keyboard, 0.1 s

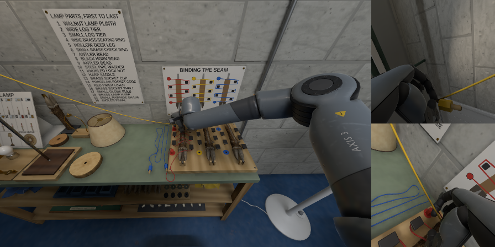R -42 462 509, 0 100 1, -47 0 88, 13, tips 17 26 108, 26 67 109, 6 44 75, -13 40 67. L -727 -280 166, -87 13 48, -24 73 -63, 0, tips 17 -39 108, 24 -50 109, 6 -44 69, -13 -41 61. Base. Head 0 40. Camera 1287, 0 64 77, 100 0 0

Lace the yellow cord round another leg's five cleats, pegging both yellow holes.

R> x2 thumb 1 3 0 index -1 -4 0 L> thumb 0 -1 0
